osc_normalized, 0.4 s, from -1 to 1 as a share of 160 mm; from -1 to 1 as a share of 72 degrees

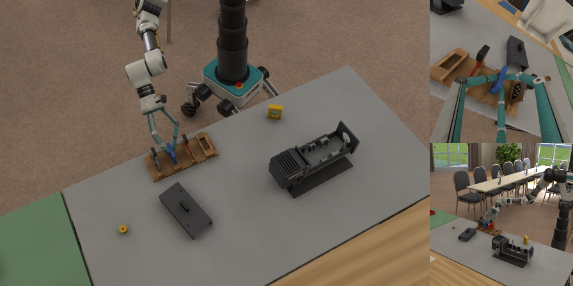R 327 -747 68, 75 -33 -57, -40 -92 1, 20, tips 0 -16 199, 14 8 199, -14 8 199. Base. Camera 959 -1159 1291, -36 38 -85, 75 66 -3

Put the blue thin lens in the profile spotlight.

[0.000, 0.000, 0.000, 0.000, 0.000, 0.000, 0.79, 0.000, -0.045, 0.016, 0.026, 0.018, 0.027, -0.057, 0.036, 0.025, 0.000, 0.000, 0.000]
